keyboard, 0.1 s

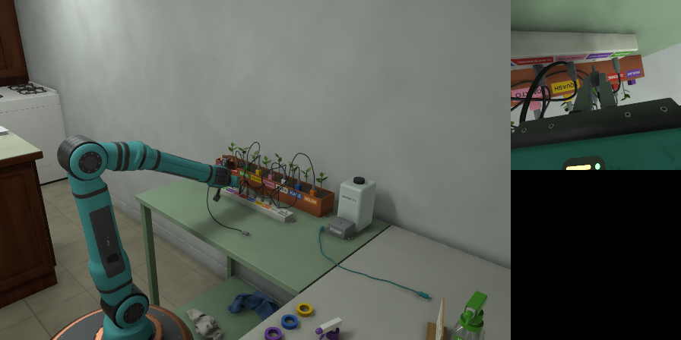R -99 742 1681, 21 50 84, -97 0 24, 12. Base. Camera 816, 0 37 93, 100 -1 0

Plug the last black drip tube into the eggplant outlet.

> x12
